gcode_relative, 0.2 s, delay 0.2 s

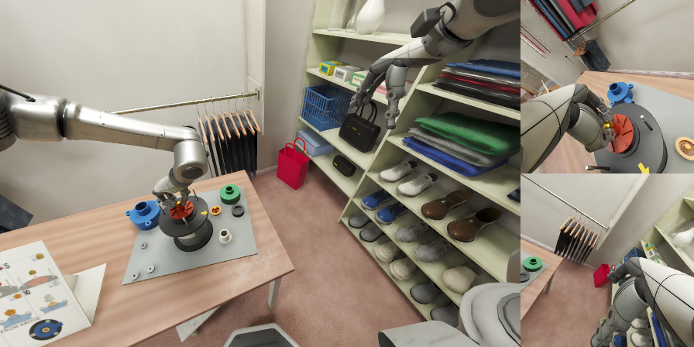R 500 -325 527, 0 0 -100, 100 0 0, 104, tips 9 -10 133, 25 112 135, 7 113 135, -11 113 131. L 545 214 219, 0 0 -100, -26 -96 0, 13, tips 16 -37 132, 25 -65 134, 3 -66 135, -12 -47 60. Base. Camera 140 -14 698, 73 -10 -68, -13 -99 0

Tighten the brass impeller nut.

T1 G91 G1 X-0.4 Y0.4 Z0.2
T2 G91 G1 X-1.1 Y-0.1 Z0.0 A-0.2 B-0.3 C-18.0 S0.2
T2 M100 (thumb) -1.0 0.0 0.0
